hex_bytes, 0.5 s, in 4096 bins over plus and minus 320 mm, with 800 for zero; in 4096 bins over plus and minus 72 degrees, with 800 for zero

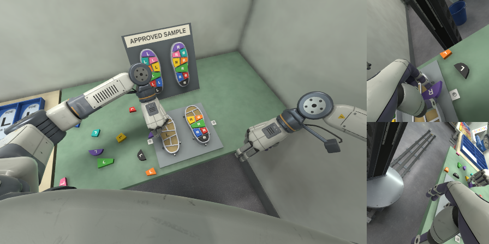R 239 518 209, -1 100 0, -94 -1 -33, 86, tips 15 -4 124, 24 98 126, 6 98 126, -10 40 66, -22 39 60. L -111 550 307, -1 100 -1, -43 0 90, 9, tips 15 -29 124, 15 -62 126, 7 -45 63, -10 -42 56, -22 -41 51. Base. Head 10 57. Camera 625, 0 84 54, 100 0 0

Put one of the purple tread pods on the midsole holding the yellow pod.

8008008008008008001928008008008008008008008008008008008008008008004F09157FE7FF7FD811FFF800800800800800800800800800800800800800800800800800800800800
